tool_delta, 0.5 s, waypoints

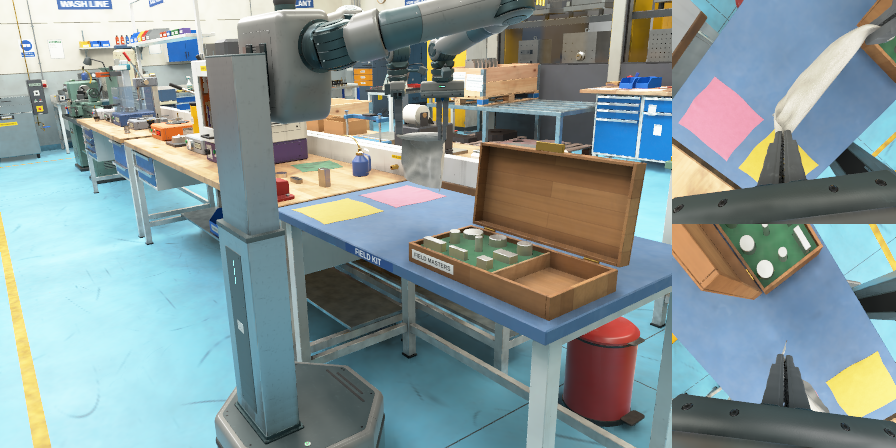R 317 267 1731, 0 100 0, -98 0 21, 3. L 202 267 1903, 1 100 0, -14 0 -99, 3. Base. Camera 566, -2 30 96, 100 5 0

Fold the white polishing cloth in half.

R532530508500501479502 L461533508500499501499 B500500500
